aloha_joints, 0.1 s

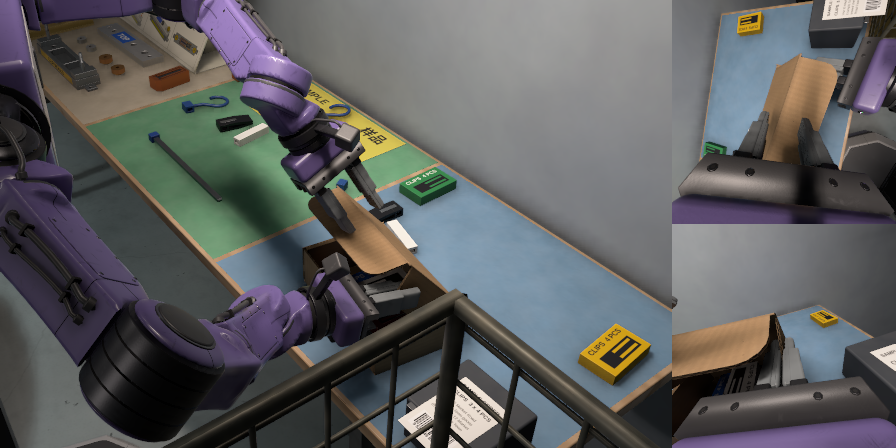R joints 75 73 58 122 -63 67 108, 527 -276 921, 98 8 -17, 8 -100 -2, 6. L joints 89 -1 86 86 38 83 -10, 498 -174 999, 45 -26 -85, -89 -25 -39, 42. Torso joints 787. Base. Camera 149 -969 1632, 29 74 -60, 93 -36 1
[1.561, -0.016, 1.508, 1.507, 0.663, 1.455, -0.175, 0.45, 1.312, 1.268, 1.015, 2.133, -1.099, 1.169, 1.887, 0.07, 0.787, 0.000, 0.000, 0.000]

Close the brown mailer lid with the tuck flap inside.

[1.556, -0.017, 1.503, 1.506, 0.658, 1.450, -0.169, 0.45, 1.315, 1.270, 1.015, 2.134, -1.086, 1.160, 1.887, 0.23, 0.787, 0.000, 0.000, 0.000]
